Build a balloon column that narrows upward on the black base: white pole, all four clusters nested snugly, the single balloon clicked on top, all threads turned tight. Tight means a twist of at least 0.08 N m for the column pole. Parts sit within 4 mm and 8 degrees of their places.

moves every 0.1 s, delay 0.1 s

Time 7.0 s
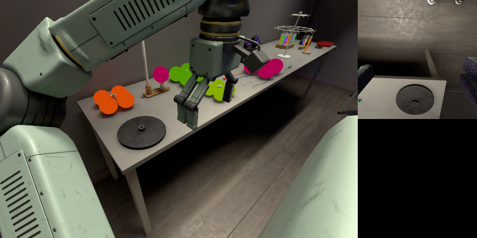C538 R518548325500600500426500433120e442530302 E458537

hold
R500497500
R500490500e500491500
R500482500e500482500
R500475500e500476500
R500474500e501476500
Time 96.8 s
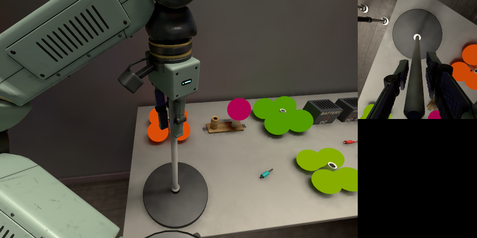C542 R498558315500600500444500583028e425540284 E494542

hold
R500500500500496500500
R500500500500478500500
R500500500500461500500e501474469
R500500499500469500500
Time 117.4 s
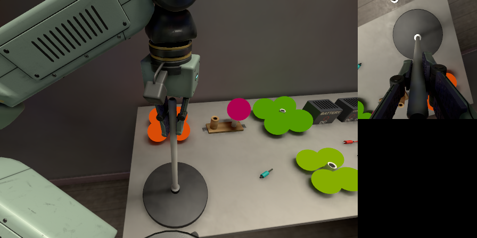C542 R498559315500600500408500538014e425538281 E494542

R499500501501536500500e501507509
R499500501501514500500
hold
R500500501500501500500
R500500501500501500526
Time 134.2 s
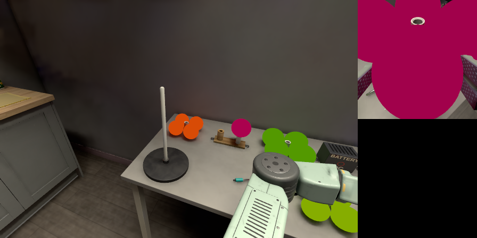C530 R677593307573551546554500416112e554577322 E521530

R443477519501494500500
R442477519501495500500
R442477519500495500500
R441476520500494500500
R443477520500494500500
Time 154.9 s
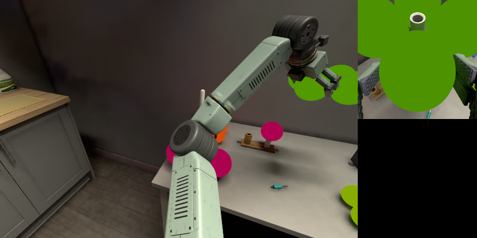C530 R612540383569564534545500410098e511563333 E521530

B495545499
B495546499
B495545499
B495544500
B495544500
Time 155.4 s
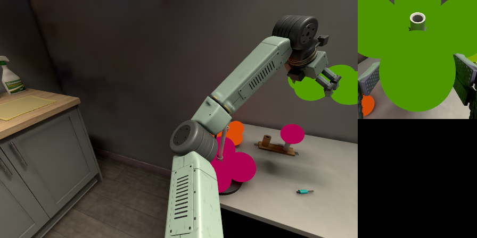C530 R612541383569564534545500410098e510563333 E521530

B495542500
B495539499
B495537499
B496534500
B497531500
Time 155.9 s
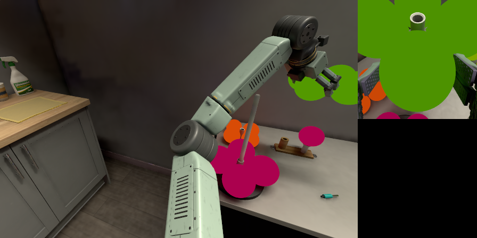C530 R612540383569564534545500410098e511563333 E521530

B497527500
B497523499
B497519500
B498516500
B499511500
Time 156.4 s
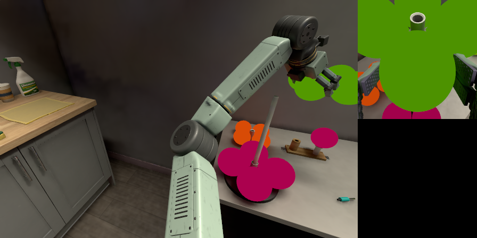C530 R612540383569564534545500410098e511563333 E521530

B500507500
hold
hold
hold
hold
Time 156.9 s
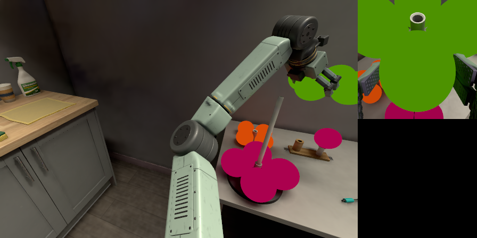C530 R612541383569564534545500410098e511563333 E521530

hold
E497500
E479500
E449500
E417500
E400500
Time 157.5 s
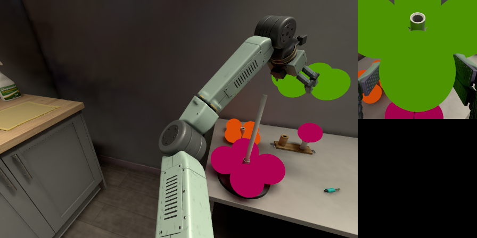C530 R586541399562564544558500419098e494563334 E512530

E403500
E428500
hold
hold
hold
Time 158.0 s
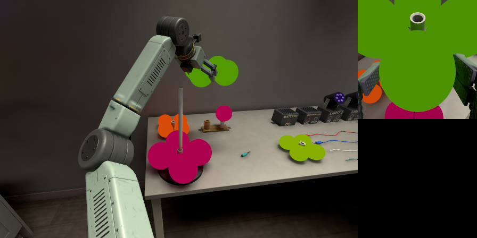C530 R522541418543564563583500444098e458563324 E492530

hold
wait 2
R500499499
R502497493
R503493484
R506488472500501500500
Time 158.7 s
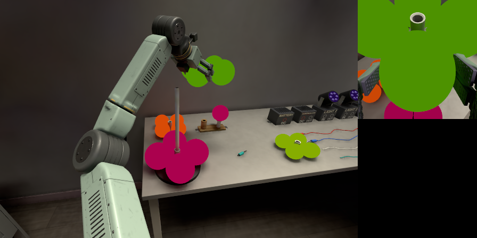C530 R521539415542564564583500445098e456563323 E491530

R508483462
R507480454500501500500
R502480452
R486484456499502500500e483498488
R471491465
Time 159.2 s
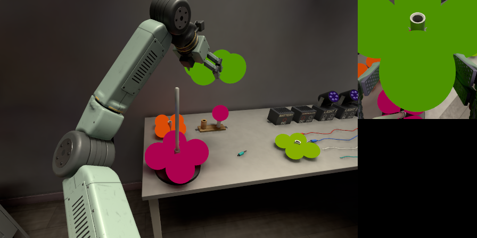C530 R521530392543564564582500443098e448560318 E491530

R460497474
R456499479500501500500
R455500482500502500500
R456501483
R457502484499501500500e481513484
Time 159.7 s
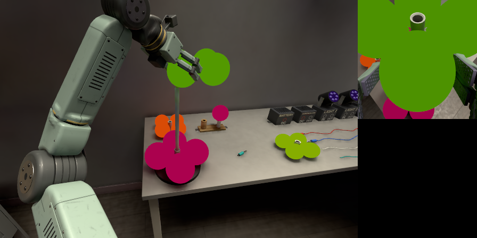C530 R499529381545564562581500441098e435565308 E491530

R461505485
R474513490
R487520496
R497521500
R499517501
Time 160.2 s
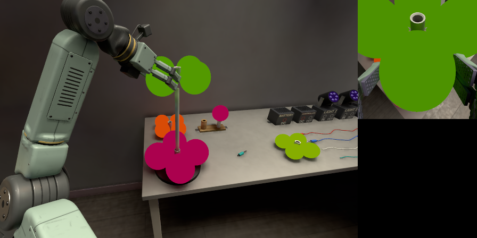C530 R488535376546564562581500441098e429572303 E491530

R500509501
hold
R501500500500501500500
hold
hold
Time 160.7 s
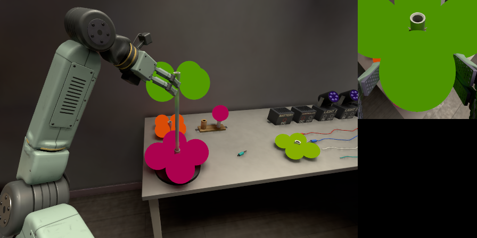C530 R488539377546564562580500441098e428576302 E491530

R500501500
R499503499501500499500
R499505499
R499505500
hold
hold
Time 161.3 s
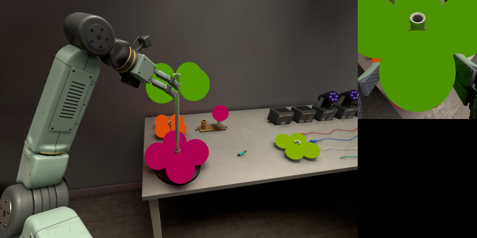C530 R487540377546563562580499440098e428578302 E491530

hold
R501501500
R501502500
R500503500
R500503500
R500503500
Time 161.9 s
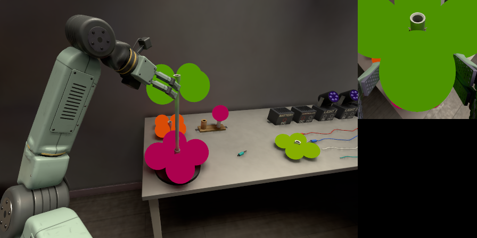C530 R488541377546563562580499440098e427579302 E491530

R500504500
hold
hold
hold
R500504500
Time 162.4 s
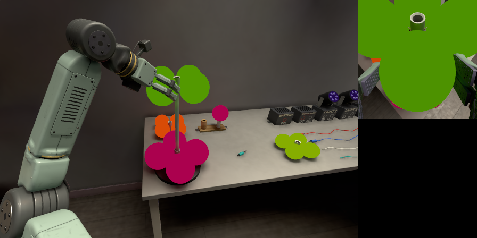C530 R488542377546563562580500440098e427580301 E491530

R500509500
R500512500500499500500
R500512500e501512501
R500517500e499516498
R501524500e499520497
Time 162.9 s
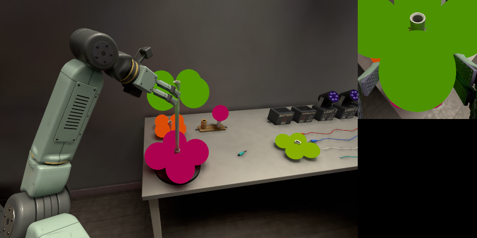C530 R488548377546563563581500441099e427585301 E491530

R500530500
R500533500
R500535500
R500536500499500500493
R500536500
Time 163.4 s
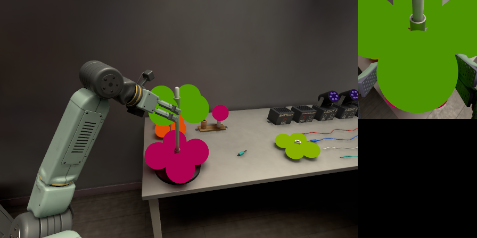C530 R488565377546563562581499441102e426599296 E491530

R500536500
R500535499
R500535500e505531489
R500535500e507531489
R500536500
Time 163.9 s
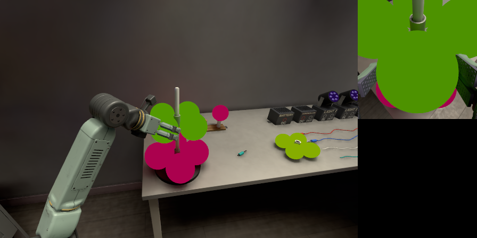C530 R488584377546563562581499441103e428615291 E491530

R499535500
R499531500
R500524499
R500516499500500501500
R500511500
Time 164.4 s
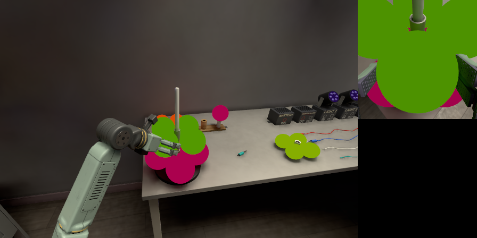C530 R488598377546563562581499441103e430626285 E491530

R500509500
R500505500
hold
hold
R500500500500500500516
hold
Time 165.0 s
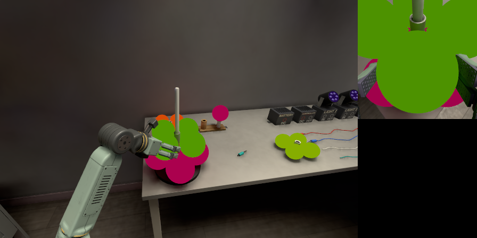C530 R488601377546563562581500441103e431628284 E491530

hold
hold
hold
hold
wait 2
R496494494
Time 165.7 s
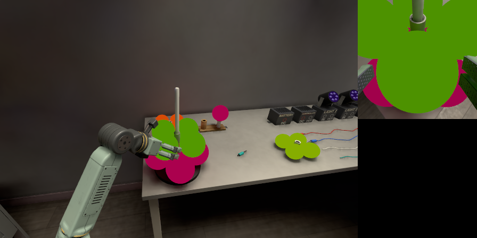C530 R488601377546563562581500441119e431628284 E491530

R490487487
R483478479
R476475474500500500492
R465477474
R453482477500501499500
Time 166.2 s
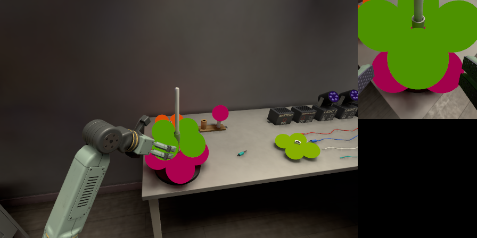C530 R479592367545563563581500441116e425624278 E491530

R444489483e490498478
R439494489501501499500e493501481
R439501503
R446507520502500499500
R459513538
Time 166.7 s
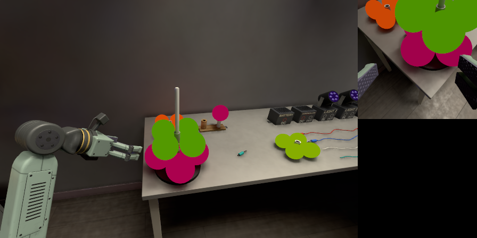C530 R453588362547562563580500440111e422623270 E491530

R474517552502500499500
R489518561
R499517564
R509513563502499500500
R515511563
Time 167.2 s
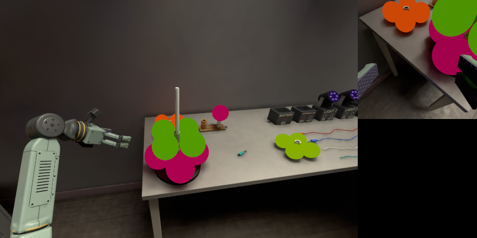C530 R441596391550559564579499439111e425616285 E491530

R516510563502500499500
R515508564502500499500
R515508565503499499500
R517509564
R527512557502499500500
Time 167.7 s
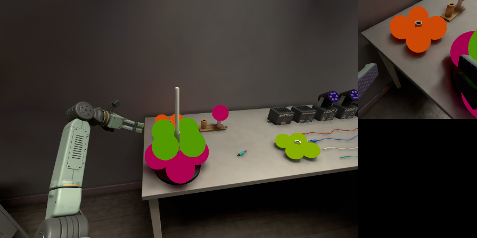C530 R448600420552556565579499438111e432607302 E491530

R538515550502500500500
R544517539502499500500e531501525
R545516531502499500500
R537514521502499500500
R526509513
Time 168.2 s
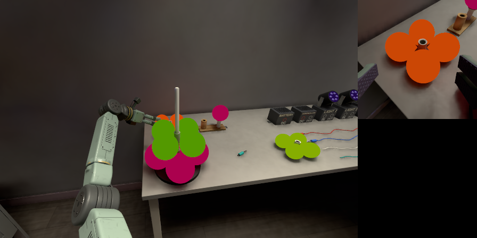C530 R467608444553554566578499438111e449602319 E491530

R513504506501500500500
hold
R501501500
hold
hold
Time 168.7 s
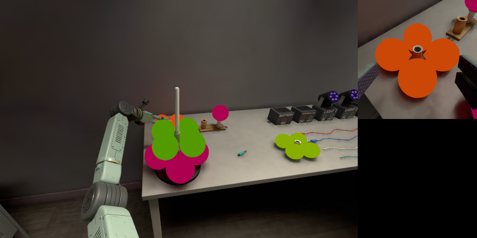C530 R472610446552553567579500438111e451603320 E491530

hold
R503506503
R506512508
R510521512
R511526514
R509528512
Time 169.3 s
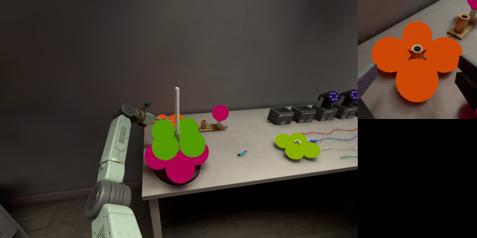C530 R474614449553553567578500438111e454603321 E491530

R506527508
R502523504
R501520501
R500517500
R500515500
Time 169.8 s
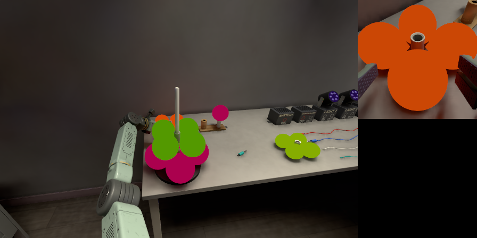C530 R477627453553553567578500438111e459605323 E491530

R500509500
hold
hold
R500500500500500500471
R500500500
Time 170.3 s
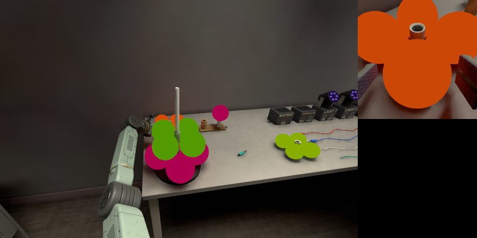C530 R477631453553553567578500438110e459607323 E491530

hold
hold
hold
hold
hold
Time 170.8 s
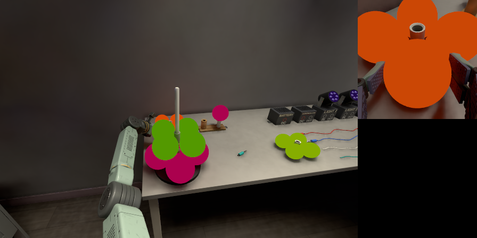C530 R477631453553553567578500438088e459607323 E491530

hold
R500498500
R500491500
R500481500
R500470500
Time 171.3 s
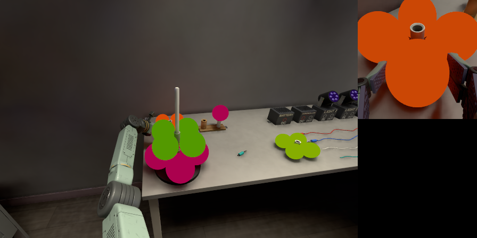C530 R477628453552553567579500438084e459606323 E491530

R500464500
R500468500
R500476500
R500487500
hold
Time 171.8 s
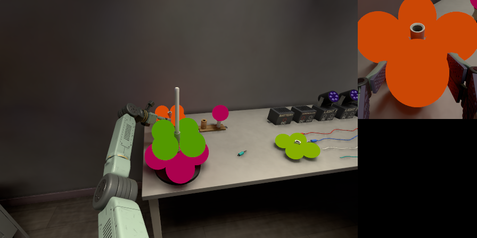C530 R477614453552553567579500438084e457599324 E491530

hold
hold
R500492499
R500483497
R501469493
R501460489
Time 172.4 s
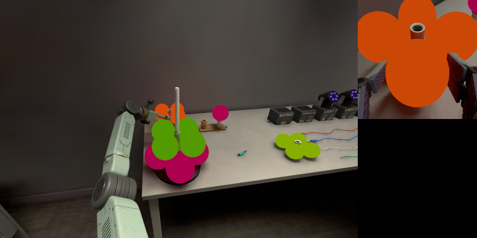C530 R477609452553553567578500438084e455597324 E491530

R502451486e491489496
R503446484
R503444483
R503445483
R503444483
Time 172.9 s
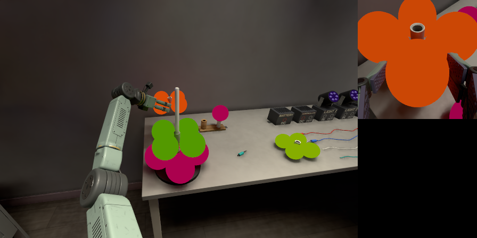C530 R478586445552553567579500438084e451591322 E491530

R503444483
R503445483
R503444483
R503445483
R502445484
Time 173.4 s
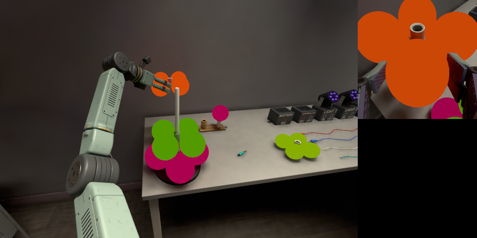C530 R480554435552553567579500438084e449572321 E491530

R503450485
R502456487e509472499
R502468491
R501479494
R500490497
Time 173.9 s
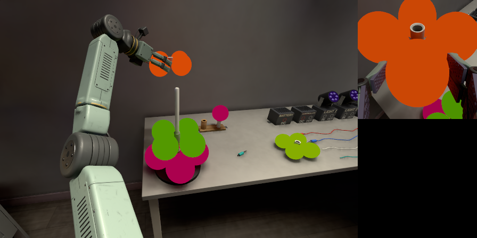C530 R481532429553553566578500438084e452559320 E491530

hold
hold
hold
hold
hold
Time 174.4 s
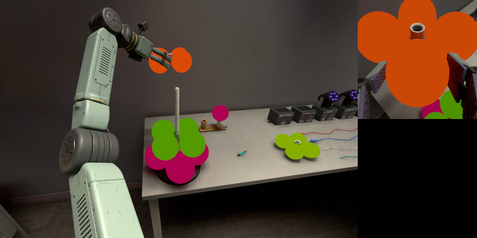C530 R481530428553553567578500438084e453558320 E491530

B500497500
B500493500
B500487500
B500482500
B500477500
B500473500
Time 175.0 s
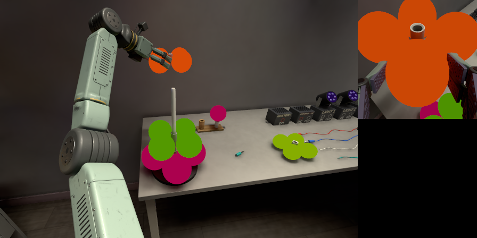C530 R481530428553553567578500438084e453558320 E491530

B499469500
B499466500
B500463499
B500460499
B500458500
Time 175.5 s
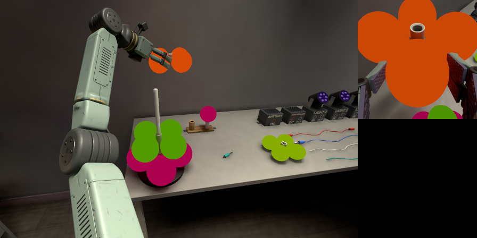C530 R481530428553553567578500438084e453558320 E491530

B499456500
B499456500
B499455500
B500455500
B500457500
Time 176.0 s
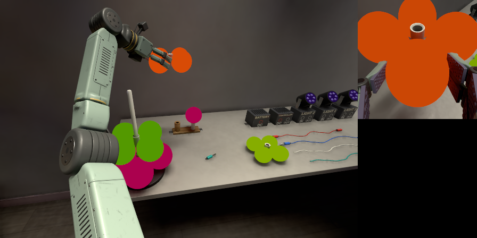C530 R481530428553553567578500438084e453558320 E491530

B500459500
B500462500
B499465499
B499467499
B500471500
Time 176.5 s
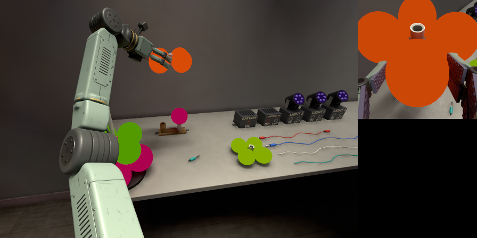C530 R481530428553553567579500438084e453558320 E491530

B500475500
B500480500
B500485500
B500490500
hold
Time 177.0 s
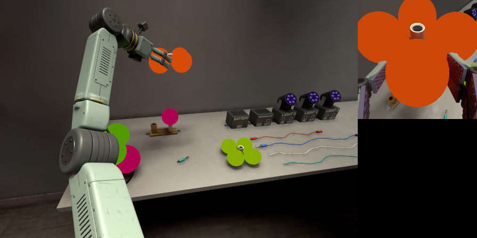C530 R481530428552553567579500438084e453558320 E491530

hold
hold
hold
hold
hold
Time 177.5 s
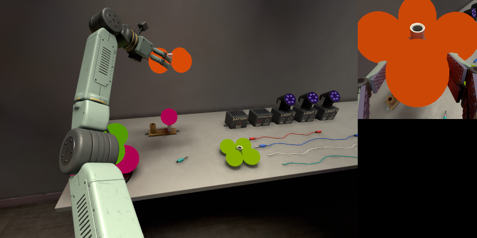C530 R481530428552553567578500438084e452558320 E491530

hold
R495500493500498500500
R488500486500495500500
R478500476500492500500
R472500468500489500500
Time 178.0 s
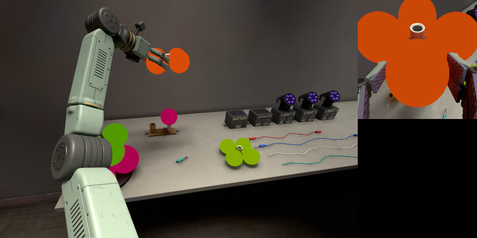C530 R478530424549553569582500442084e449560318 E491530

R467500461500487500500
R463500456500486500500
R462500454499485500500e468516469
R462500456499485500500e473513470
R462500456499485500500
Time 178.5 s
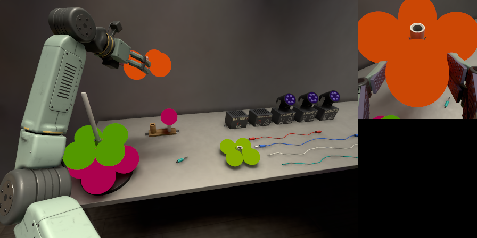C530 R458530401528553580594501467084e427571301 E491530

R461500456500485499500
R463500459500485500500
R464500460499485500500
R466500462499486500500
R466500463499486500500
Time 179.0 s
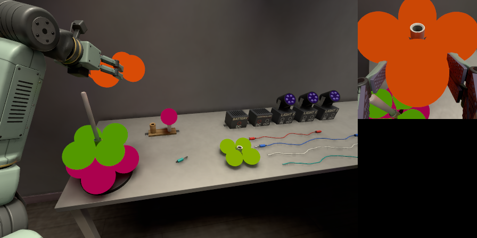C530 R439530379505552585600500493084e416574283 E491530

R466500464499486500500e489504474
R468501465499487500500e491503476
R475508473499490500500
R483516483500493500500
R492519493500496500500
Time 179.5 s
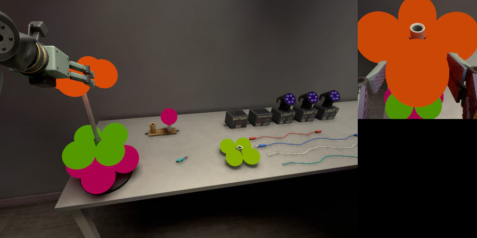C530 R425533364488553584599500514084e412579271 E491530

R498516499
R500510501
hold
hold
hold
R500502500
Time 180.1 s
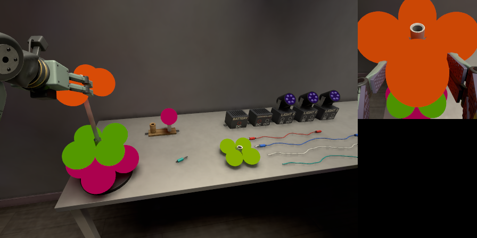C530 R424537364487553584599500515084e411582269 E491530

R499504501
R499505501
R499504500
hold
R500501500
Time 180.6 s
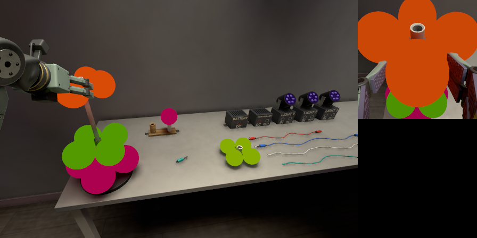C530 R424539364487553584599500515084e411584269 E491530

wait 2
R500500500
R500501500
R500502500
R500503500
R500503500
